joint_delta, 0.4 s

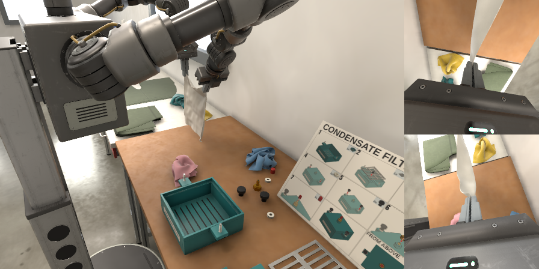R joints 117 24 -126 118 -20 1 -77, 494 -18 1124, 14 62 -77, 98 -17 4, 2. L joints 117 26 -115 104 -71 18 66, 533 206 1127, 4 0 -100, -98 17 -4, 2. Torso joints 831. Base. Camera -50 -816 1454, 48 73 -48, 83 -55 0

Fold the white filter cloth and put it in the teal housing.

R504446508596419301526503 L487562508675544305607498 B500500500
